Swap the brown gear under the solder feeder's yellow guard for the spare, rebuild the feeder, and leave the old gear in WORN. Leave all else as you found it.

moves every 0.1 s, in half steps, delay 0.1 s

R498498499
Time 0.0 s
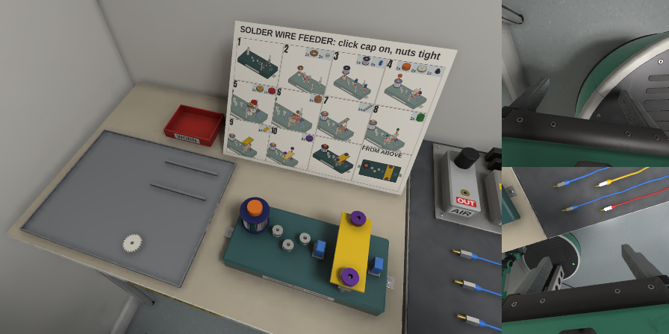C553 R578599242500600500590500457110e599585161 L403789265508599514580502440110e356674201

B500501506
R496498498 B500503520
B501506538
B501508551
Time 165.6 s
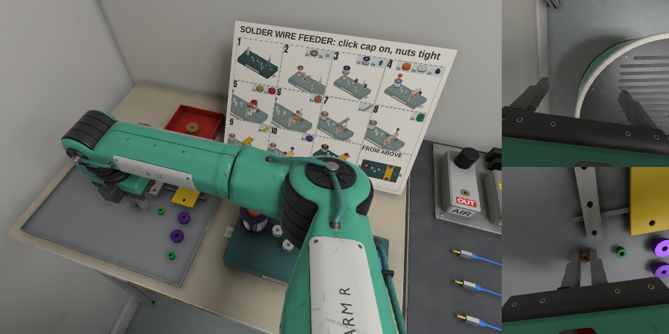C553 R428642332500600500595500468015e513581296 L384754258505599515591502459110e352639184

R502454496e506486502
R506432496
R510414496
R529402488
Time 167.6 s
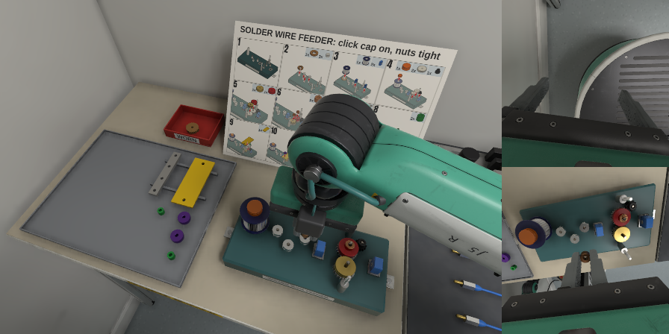C553 R518611298500600500595500468015e590566239 L384754258505599515591502459110e352639184

R584544466
R552548479
R524542489
R506526496
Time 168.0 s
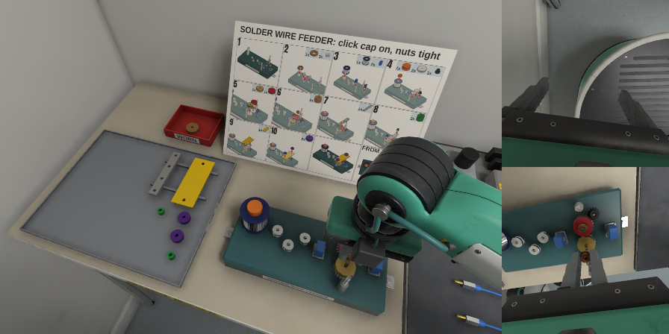C553 R531621293500600500595500468015e594567225 L384754258505599515591502459110e352639184

hold
hold
R496496498
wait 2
R496498500
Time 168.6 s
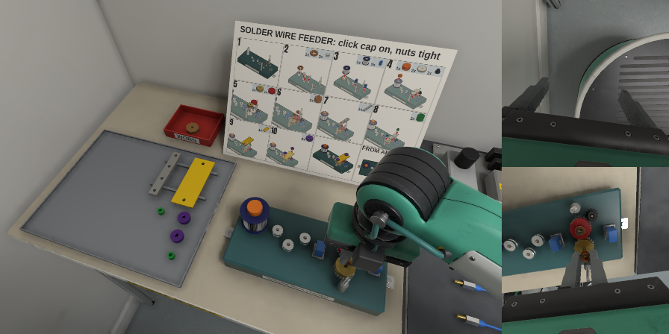C553 R531622293500600500595500468015e594567225 L384754258505599515591502459110e352639184

R494498500
hold
hold
R498498499
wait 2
R499500497
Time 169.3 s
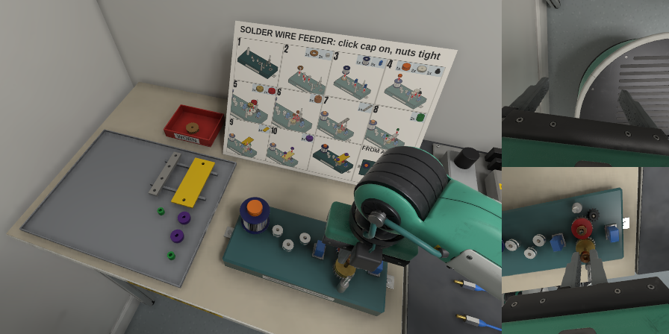C553 R530623293500600500595500468015e594567226 L384754258505599515591502459110e352639184

R497504497
R497508497
R498508499
R498508499
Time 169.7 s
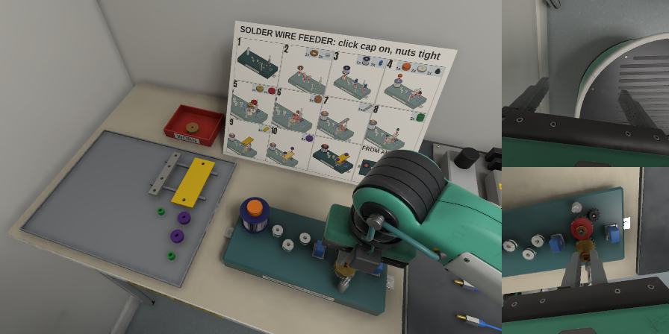C553 R530624293500600500595500468015e594568225 L384754258505599515591502459110e352639184

R498510499
R498510499
R497508497
R497508497
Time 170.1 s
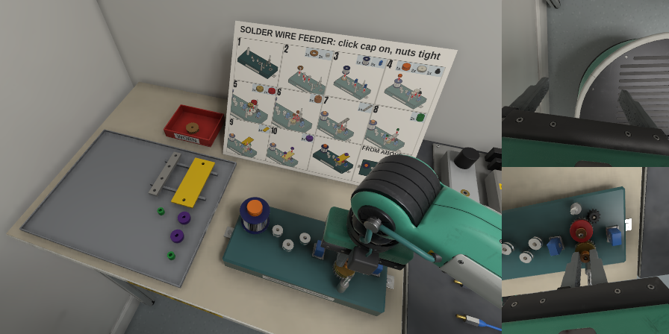C553 R530627293500600500595500468015e594569225 L384754258505599515591502459110e352639184

R498508499
R498508499
R498508499
hold
